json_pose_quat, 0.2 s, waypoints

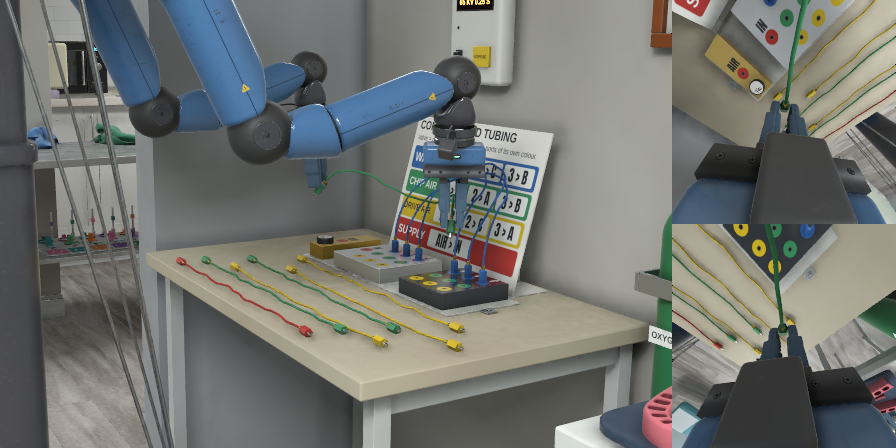R 532 -298 175, 5 7 -100, 84 -54 0, 14. L 535 160 174, 5 -8 -100, -83 -56 0, 14. Base. Camera -380 -1514 466, 49 85 -20, 87 -50 1
{"right": {"position": [0.532, -0.298, 0.175], "rotation": [0.019, -0.878, -0.477, -0.037], "gripper": 0.014}, "left": {"position": [0.535, 0.160, 0.174], "rotation": [0.022, 0.883, -0.467, 0.039], "gripper": 0.014}, "base": [0.000, 0.000, 0.000]}

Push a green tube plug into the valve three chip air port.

{"right": {"position": [0.537, -0.291, 0.179], "rotation": [0.023, -0.912, -0.406, -0.054], "gripper": 0.000}, "left": {"position": [0.539, 0.146, 0.177], "rotation": [0.025, 0.914, -0.401, 0.058], "gripper": 0.000}}
